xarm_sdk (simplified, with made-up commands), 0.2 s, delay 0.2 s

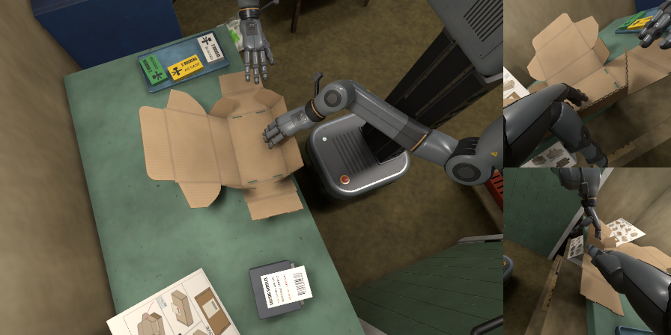R 463 -283 827, 6 21 -97, 27 94 22, 27, tips 58 103 74, 33 140 100, 6 153 102, -22 144 97. L 474 -25 815, 6 -7 -100, -100 1 -6, 96, tips 17 13 122, 29 -106 123, 6 -107 124, -18 -107 121. Base. Camera 698 296 1657, -10 -28 -96, -93 36 -1
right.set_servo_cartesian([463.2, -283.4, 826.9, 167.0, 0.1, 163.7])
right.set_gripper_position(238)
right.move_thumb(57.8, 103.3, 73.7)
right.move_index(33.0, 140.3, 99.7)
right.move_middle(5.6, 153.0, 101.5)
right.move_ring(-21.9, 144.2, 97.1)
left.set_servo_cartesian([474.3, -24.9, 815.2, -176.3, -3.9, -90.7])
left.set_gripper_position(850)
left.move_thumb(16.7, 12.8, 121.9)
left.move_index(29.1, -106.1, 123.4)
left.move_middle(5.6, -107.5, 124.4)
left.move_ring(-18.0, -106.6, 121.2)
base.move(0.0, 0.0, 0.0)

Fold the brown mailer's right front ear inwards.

right.set_servo_cartesian([456.9, -224.8, 821.0, 170.8, 0.3, 162.4])
right.move_thumb(57.6, 103.4, 73.7)
right.move_index(33.2, 143.2, 95.6)
right.move_middle(5.6, 153.0, 101.6)
right.move_ring(-21.7, 144.3, 97.0)
left.set_servo_cartesian([467.4, -25.0, 802.6, -179.6, -4.2, -90.6])
left.set_gripper_position(758)
left.move_thumb(16.8, 12.4, 122.2)
left.move_index(28.9, -105.9, 123.5)
left.move_middle(5.6, -81.7, 126.5)
left.move_ring(-18.0, -106.0, 121.2)
